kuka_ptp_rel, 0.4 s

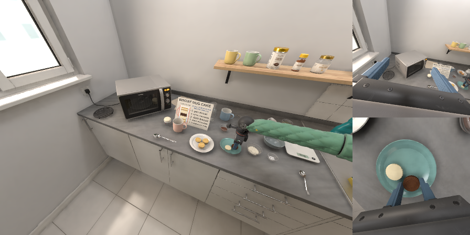R joints 65 68 -86 110 -106 75 -15, 665 -428 924, 0 0 -100, 85 -53 0, 42. L joints 25 60 43 128 -96 86 4, 516 562 1587, 93 -30 -20, -32 -94 -12, 110. Torso joints 820. Base. Head -1 38. Camera 146 -1 1591, 78 -2 -62, -2 -100 0

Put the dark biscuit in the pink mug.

R: PTP_REL {A1 1.73, A2 1.49, A3 1.67, A4 2.97, A5 -0.45, A6 1.76, A7 1.27}
R: GRIP(39.6)
L: PTP_REL {A1 -0.01, A2 -0.02, A3 0.08, A4 0.03, A5 0.03, A6 0.05, A7 0.00}
